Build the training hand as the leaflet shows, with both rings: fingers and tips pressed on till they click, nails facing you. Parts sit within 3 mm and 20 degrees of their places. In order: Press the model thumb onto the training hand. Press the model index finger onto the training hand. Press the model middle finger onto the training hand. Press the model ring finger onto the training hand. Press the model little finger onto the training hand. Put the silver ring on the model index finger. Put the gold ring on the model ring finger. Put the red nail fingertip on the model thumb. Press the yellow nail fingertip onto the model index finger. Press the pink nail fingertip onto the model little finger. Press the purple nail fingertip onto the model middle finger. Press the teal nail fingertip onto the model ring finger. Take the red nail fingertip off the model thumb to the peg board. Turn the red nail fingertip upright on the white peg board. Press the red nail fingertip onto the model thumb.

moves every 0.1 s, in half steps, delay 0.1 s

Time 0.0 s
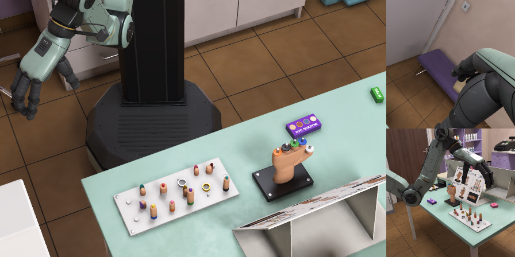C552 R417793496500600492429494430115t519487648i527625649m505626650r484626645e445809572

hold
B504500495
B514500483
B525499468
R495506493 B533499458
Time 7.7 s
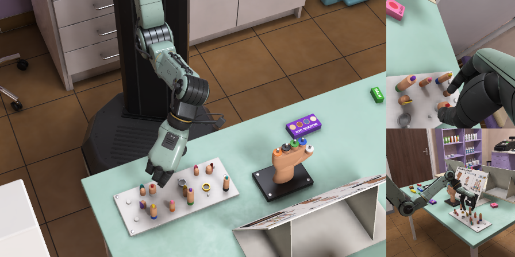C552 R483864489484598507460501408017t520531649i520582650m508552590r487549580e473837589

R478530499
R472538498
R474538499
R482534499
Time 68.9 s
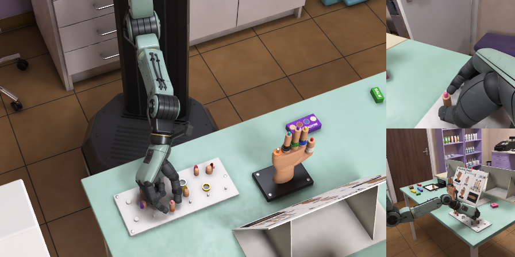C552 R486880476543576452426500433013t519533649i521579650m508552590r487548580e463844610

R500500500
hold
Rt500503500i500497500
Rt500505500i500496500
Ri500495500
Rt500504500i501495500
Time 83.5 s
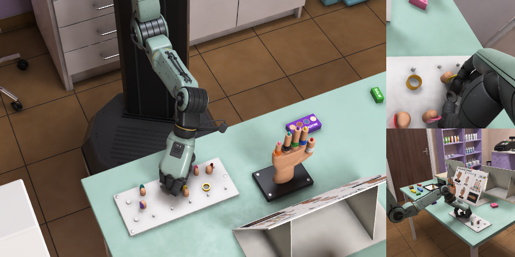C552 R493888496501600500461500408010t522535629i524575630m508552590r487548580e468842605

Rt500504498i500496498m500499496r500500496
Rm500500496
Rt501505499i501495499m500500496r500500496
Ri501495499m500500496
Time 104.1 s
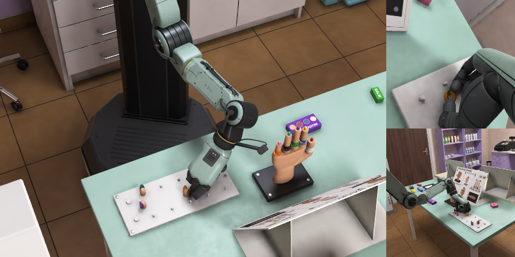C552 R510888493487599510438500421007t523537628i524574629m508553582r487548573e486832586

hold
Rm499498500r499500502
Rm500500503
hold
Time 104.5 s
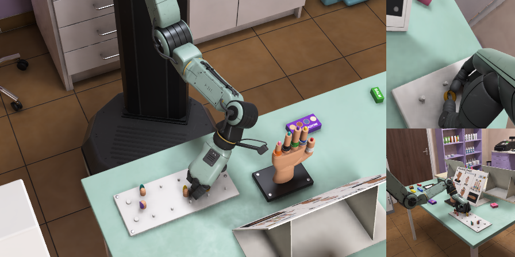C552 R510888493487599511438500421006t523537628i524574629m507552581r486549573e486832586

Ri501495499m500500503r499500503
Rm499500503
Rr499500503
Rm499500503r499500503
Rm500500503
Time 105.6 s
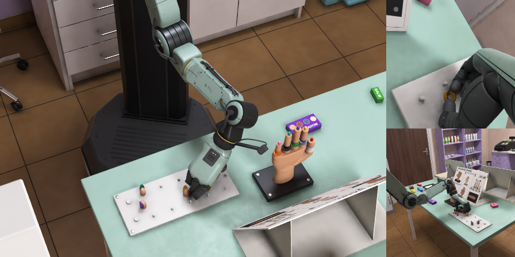C552 R510888493487599510438500421007t523537628i524574630m507552590r484548582e486832586

R500498500r500501506
R500494500m500502507r500502506
R500490500m500503507r500502506
R500484500m500503507r501502506
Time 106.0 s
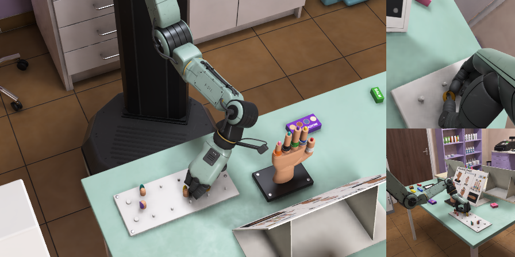C552 R510886493487599511438500421007t523537628i525573630m507555599r484550590e486832586

R500480500m500503507r501503506
R500476500
R500470500
R500466500
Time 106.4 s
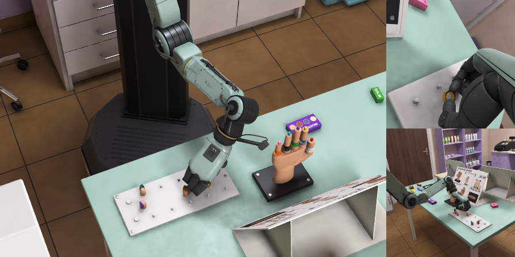C552 R510881494487599510438500421009t523537628i525573630m507557605r485553596e486832586

R500462498
R500462500
R500464500
R500470500
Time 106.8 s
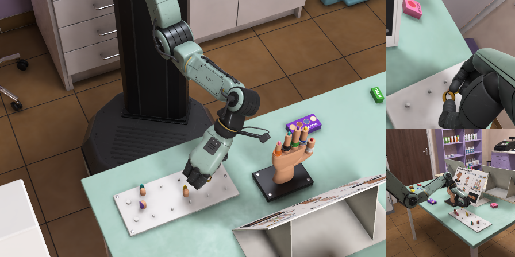C552 R510874493487599510438500421009t523537628i525573630m507557605r485553596e487832585

R500482500
hold
hold
Rm500495500r501495500
Rm500499503r501500503
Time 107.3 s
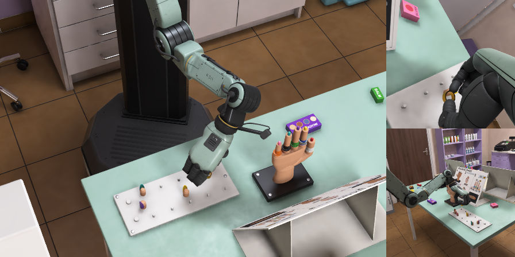C552 R510870493487599511438500421009t523537628i525573630m507557605r485553596e487831584

Rm499505507r500504506
Rm499505507r499504507
Rm500505507r499504506
Rm501505506r500505506
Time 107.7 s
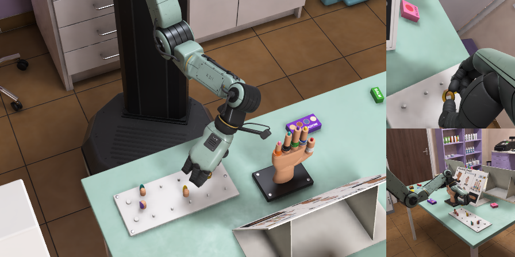C552 R510870493486599511438500421009t523538628i526573630m506558611r485555603e487831584

Rm500506506r500505506
Rm500506506r500505506
Rm500506506r501506506
Rm500507506r500506506
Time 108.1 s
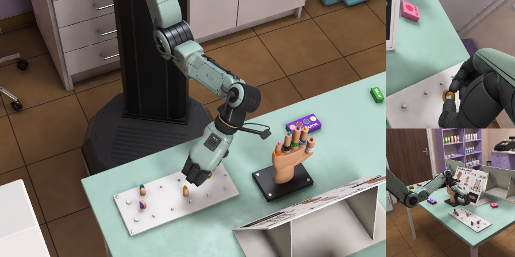C552 R510870493487599511438500421013t523537628i525573630m506566620r485562611e487831584

Rm500507506r500506506
hold
Rm500494501r500495501
Rm500498502r500496502
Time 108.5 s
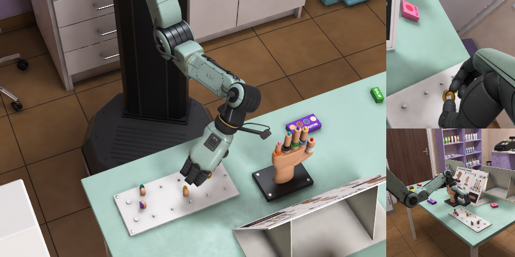C552 R510870493487599511438500421016t523537628i525573630m506572626r485567617e487831584

Rm500508505r500507505
Rm500508505r500507505
Rm500508505r500507505
Rm500509504r500508505
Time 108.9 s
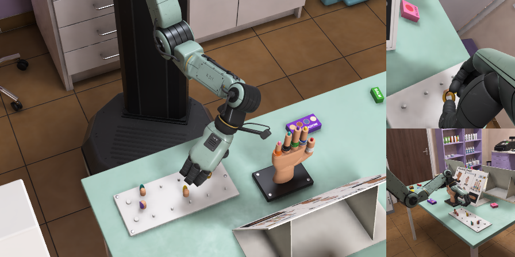C552 R510870493487599511438500421019t523537628i525573630m506576631r485570622e487831584

Rm500509504r500508504
Rm500509504r500508504
Rm500510504r500509504
Rm500510503r500509503
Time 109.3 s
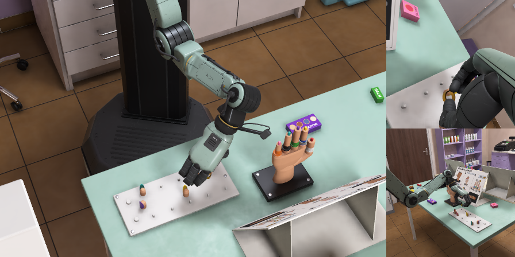C552 R510870493486599511438500421023t523538629i524574631m506588637r485581628e487831584

hold
hold
Rm500497502r499495502
Rm500508502r500501503
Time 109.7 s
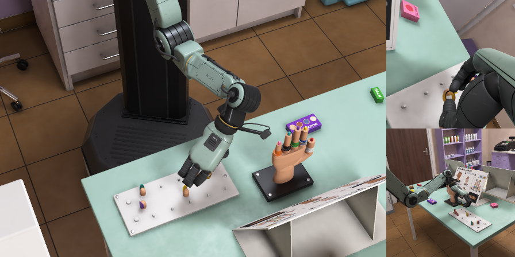C552 R510870493487599511438500421027t523538628i524573631m506594639r484586630e487831584

Rm500510502r500507503
Rm500511502r500510503
Rm500511501r500510502
Rm500509501r500509502
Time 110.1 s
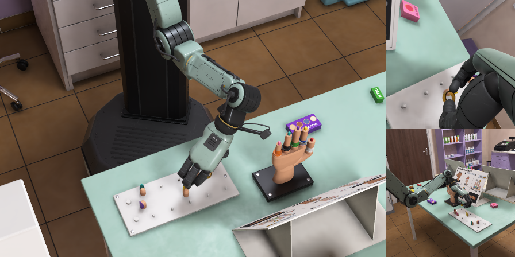C552 R510870493487599511438500421033t523537628i524573630m506605641r484593634e487831584

Rm500508501r500507502
Rr500505502
Rm500503502r500504502
hold
hold
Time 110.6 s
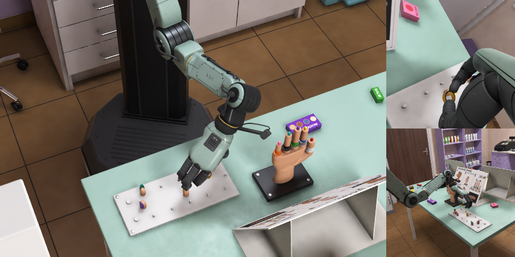C552 R510870493487599511438500421038t523537628i524573630m506615643r484603637e487831584

R504484500
R510470501
R518460503
R526456503502496500500
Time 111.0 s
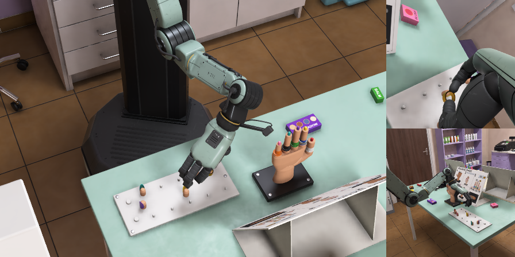C552 R512865494487599510438500421038t523537628i524573630m506615644r484604637e489830583

R534450504502488500500
R542448504504478500500
R548446507504472500500
R550446507504468498500
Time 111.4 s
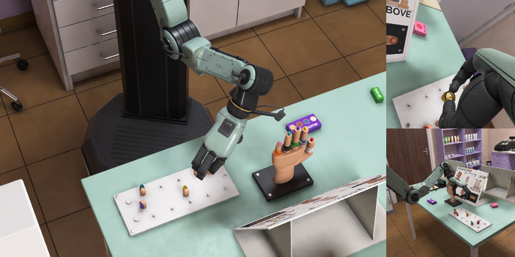C552 R521853495485598510451501413038t523537628i524573630m506615644r484604637e493827582

R554446505504466498500
R554446505504466498500
R556448507506466496500
R556450507506466496500
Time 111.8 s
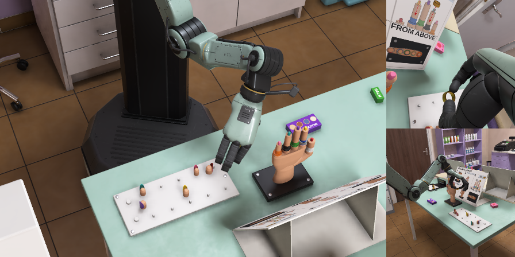C552 R532843496483598509473505404038t523537628i524573630m506615644r484604637e497825580

R556454505506466496500
R558454505504466496500
R560456507504468494500
R558460507506470494500
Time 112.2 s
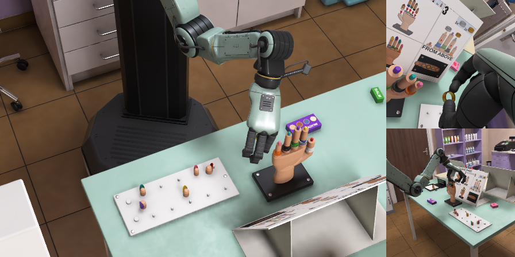C552 R545832497483598509499509400038t523537628i524573630m506615644r484604637e503820577

R554466505506474496500
R552472505504478496500
R548484507502486496500
R540498506500492498500
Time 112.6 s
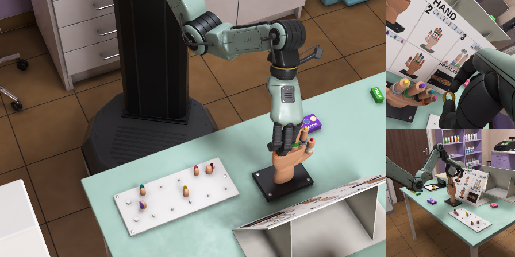C552 R557825499484598510518512402038t523537628i524573630m506615644r484604637e508814574

R524514503
R510524501
R502526500
R500522500
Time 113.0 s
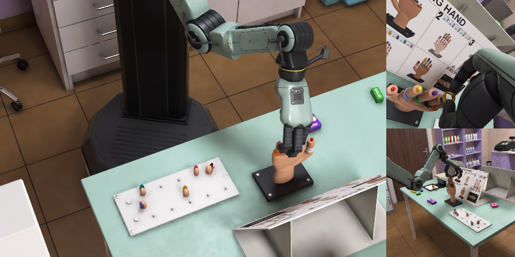C552 R562829499484598509520512403038t523537628i524573630m506615644r484604637e510813575

R500512500
hold
hold
R500502500502500498500
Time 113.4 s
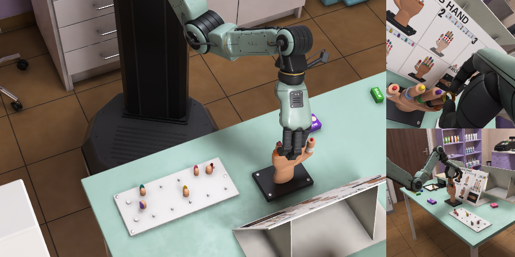C552 R562831499484598509520512403038t523537628i524573630m506615644r484604637e509815575

R500506502504500498500
R498506500
R498506500
R500506500
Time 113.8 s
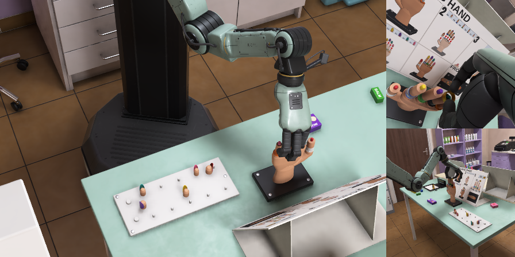C552 R562832499485598511520514403038t523537628i524573630m506615644r484604637e509815575

R500506500
R500506500
R500506500
hold
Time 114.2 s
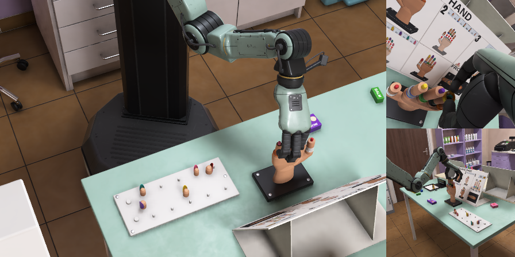C552 R562834499485598511520514403038t523537628i524573631m506615644r484604637e509815576

hold
hold
R500512500
R500524500
R498530500
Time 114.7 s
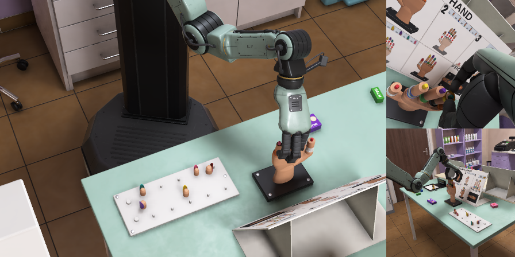C552 R562836499485598511520514403038t523538629i524573631m506615644r484604637e508816576

R498530500
R500530500m500504501r500504502
R500528500
R500524500m500504501
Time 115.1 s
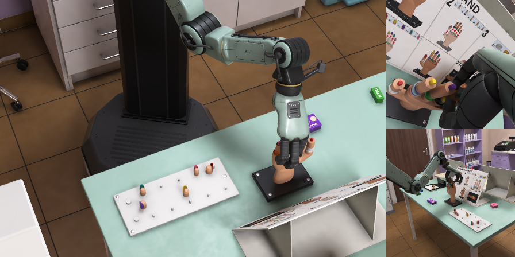C552 R562842499485598511520514403038t523538629i524573631m506617645r484606639e506818578

R500518500m500504501r500504501
R500514500r500504501
R500510500m500503501
hold
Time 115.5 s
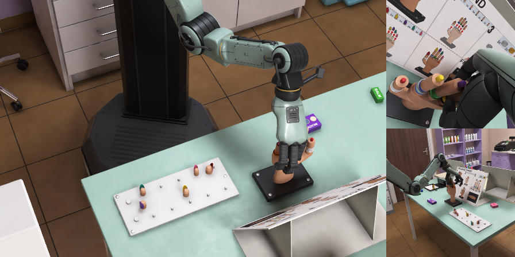C552 R562846500485598511520514403040t523538629i524574631m506622646r484610640e506819579

hold
Rt501506506i499505498m500503501r500503501
Ri499507501
R500504498t501506506i502509504m500503501r500503501
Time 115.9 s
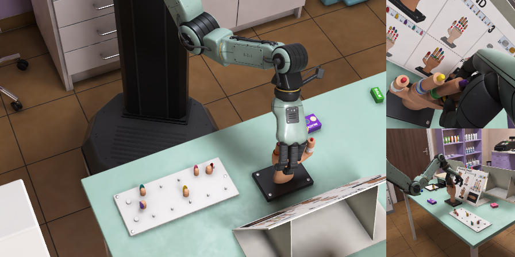C552 R562846500485598511521514403041t523539629i524575630m506624647r484612641e506819579

Rt501505506i502504503m500503501r500503501
Rt500505506i502501503m500503501r500503501
Rt500505505i500500502m500504501r500503501
Rt500503504i500500502m500504500r500503501
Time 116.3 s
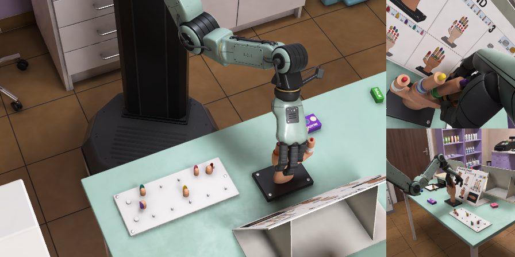C552 R562846500485598511521514403047t523539641i526582633m505629648r484617642e506820579

Rt499496505i500501502m500504500r500504501
Rt498487505i500502502m500504500r500504501
Rt496475504i500502502m500503500r499504500
Rt496472502i500500502m500503500r499504500
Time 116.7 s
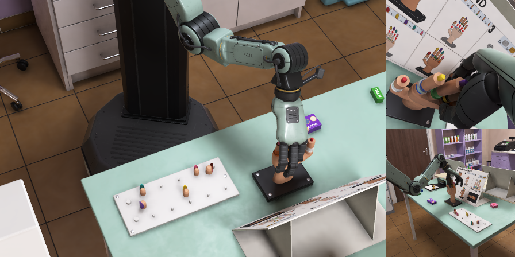C552 R562847499485598511520514403059t521531648i526584637m505634648r484622643e506819579

Rt498486501i501495502r500504500
Rt499499500m500501500r500504500
Rt500506499i501495501r500504500
R500498500i501497501r500504500
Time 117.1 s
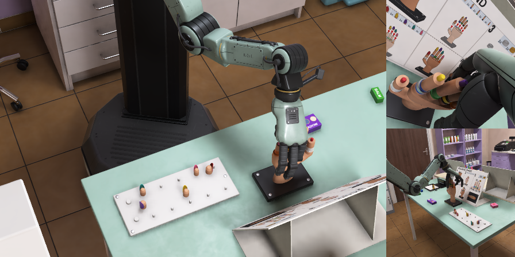C552 R562846499485598511520514403076t518513649i526580639m505636648r483627643e506819579

R500490500i500499502r500504500
R500478500i500500502r500504500
R500468500i500501502r500504500
R500456500i500502502
